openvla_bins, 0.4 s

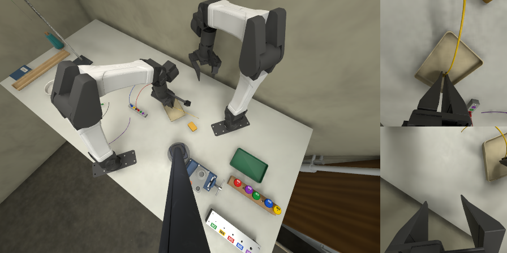R 81 -246 629, -3 43 90, -94 29 -17, 75. L -97 -107 678, -5 26 97, -57 79 -24, 6. Camera 619, 0 -36 -93

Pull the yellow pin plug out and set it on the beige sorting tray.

128 128 128 128 128 128 255 129 127 129 129 129 128 81
